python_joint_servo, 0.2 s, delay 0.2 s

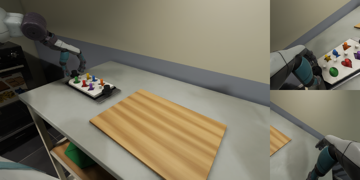R joints 10 66 83 126 80 -114 25, 383 -623 232, 1 0 -100, 94 -34 0, 119, tips 21 -14 152, 30 130 154, 6 130 155. L joints 147 60 -109 115 76 -55 41, 753 221 56, 0 0 -100, -94 34 0, 52, tips 21 -22 153, 34 -94 154, 9 -94 154. Torso joints 278. Camera 175 -281 362, 83 24 -51, 29 -96 3
right.servo_j([0.180, 1.159, 1.450, 2.198, 1.393, -1.997, 0.435])
right.gripper.move(0.119)
right.move_thumb(0.021, -0.014, 0.152)
right.move_index(0.030, 0.130, 0.154)
right.move_middle(0.006, 0.130, 0.155)
left.servo_j([2.573, 1.043, -1.909, 1.999, 1.322, -0.958, 0.715])
left.gripper.move(0.052)
left.move_thumb(0.021, -0.022, 0.153)
left.move_index(0.034, -0.094, 0.154)
left.move_middle(0.009, -0.094, 0.154)
torso.move(0.278)

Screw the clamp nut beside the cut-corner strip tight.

left.servo_j([2.565, 1.026, -1.901, 1.962, 1.337, -0.953, 0.691])
left.move_thumb(0.022, -0.021, 0.153)
left.move_middle(0.009, -0.095, 0.154)
